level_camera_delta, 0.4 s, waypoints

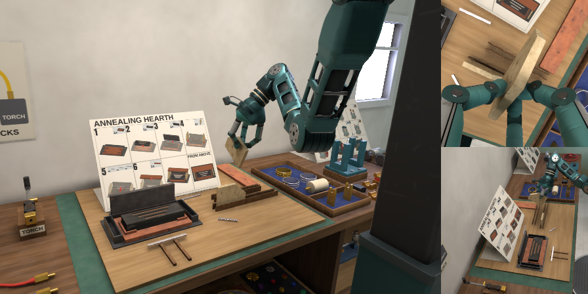R 81 301 999, -17 95 25, 86 2 50, 7, tips 0 -19 152, 7 4 148, -7 4 148. Base. Camera 1320, 1 30 95, 100 -3 0

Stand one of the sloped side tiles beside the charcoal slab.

R458535487528451482493t500528483i497485495m506484492 B500500500
